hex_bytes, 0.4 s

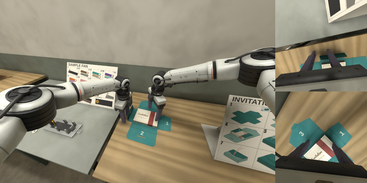R 103 470 406, -2 100 4, 31 4 -95, 100. L -77 487 378, 0 100 -3, 31 3 95, 50. Base. Camera 502, 0 59 81, 100 0 0

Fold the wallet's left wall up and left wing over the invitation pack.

80080080080080080038A7978087F47FA80D7F69BA800800800
